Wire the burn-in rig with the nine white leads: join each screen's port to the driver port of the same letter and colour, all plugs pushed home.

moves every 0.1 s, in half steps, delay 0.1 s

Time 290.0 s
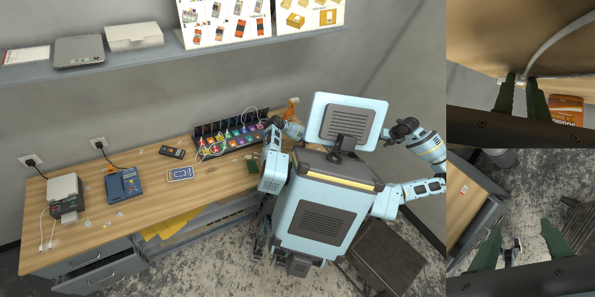C551 R741733453506597525597500475056e779706379 L673804535526564573406500533017e592732483

L500508500498500500483
hold
hold
hold
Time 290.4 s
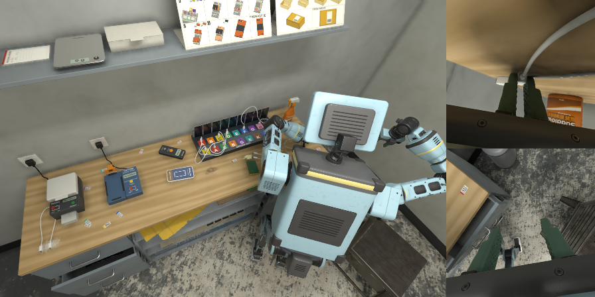C551 R741733453506597525597500475056e779706379 L672804535525564573405500533010e592732483

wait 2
L502502500
L502492500
L502472498496500499500
L500446498495498495500
L497420494489492489500
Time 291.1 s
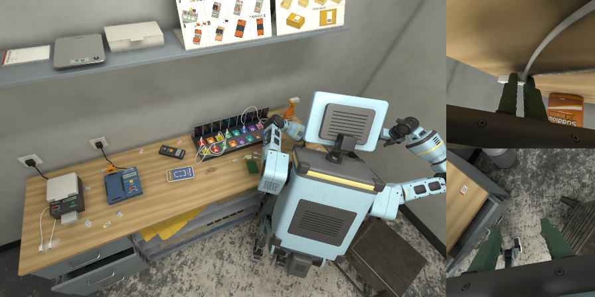C551 R742734454506597525597500475056e779706379 L673801535526565572406501533010e591730483

L495404491482488484500e470436502
L492392487475482479500
L490388483469476474500
L489386479464474472500
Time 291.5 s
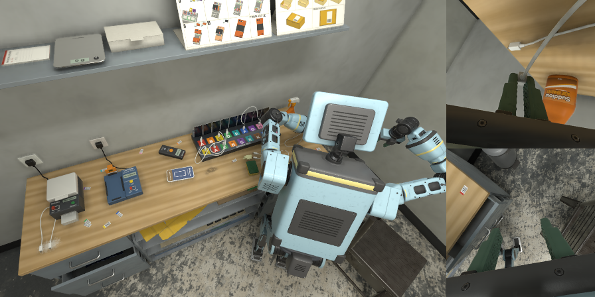C551 R742733453506597525597500475056e779707379 L671781533528570566404516523010e585718483

L489386479460472471500
L489384479460470473500e474450489
L489384477461468475500
L484388472459466477500
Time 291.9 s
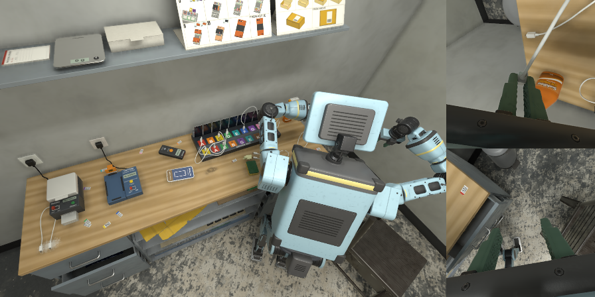C551 R742733453506597525597500475056e779706379 L669756529531581550408539495010e577707482

L476396467457466479500
L467400460459466481500
L460406455460466483500e472460483
L453408447458464485500
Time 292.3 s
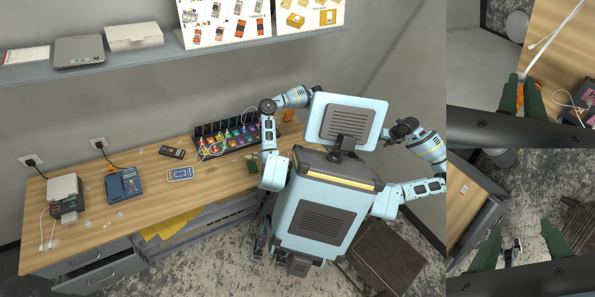C551 R742733453506597525597500475056e779706379 L664732521535588532421546459010e573699479

L448410442458462487500
L446414442458462489500
L446412442457464491500e471466477
L447414444457464493500e473464475
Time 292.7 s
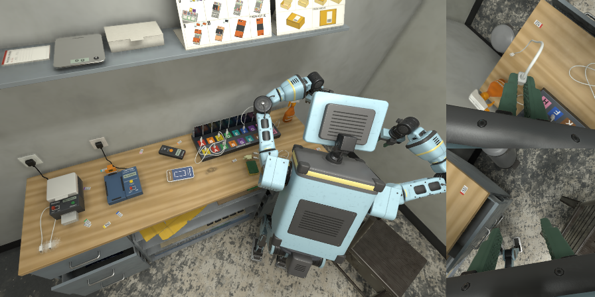C551 R742733453506597525597501475056e779706379 L652712509538591514442535427010e565691475

L449416444459464497500e479466476
L455424449464468498500e485472480
L463438460468474500500e490478483
L472458473476482501500
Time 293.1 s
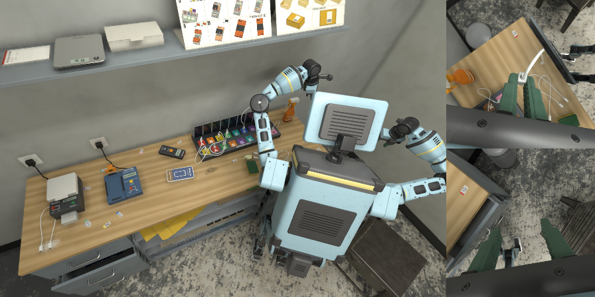C551 R742733453506597525597500475056e779707379 L641694497540591496465511407010e560684470

L484472482486488500500
L493488493
L498496498498498500500
hold
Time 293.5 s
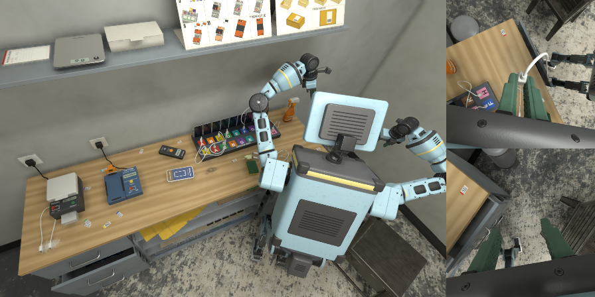C551 R742733453506597525597500475056e779706379 L637687492541590489474500403010e559682469

hold
B500500503
B501498511
B503495522
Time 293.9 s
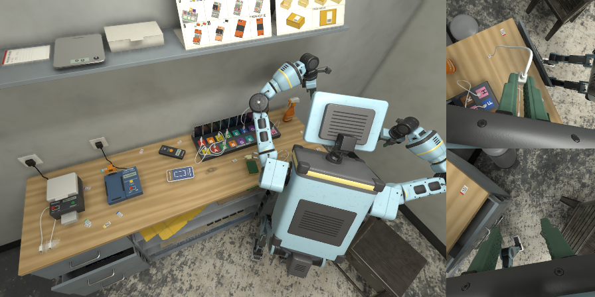C551 R741733454506597525597500475056e779706379 L636687492541590488475499403010e559682468

B504493535
B506491547
B507489556
B508488564
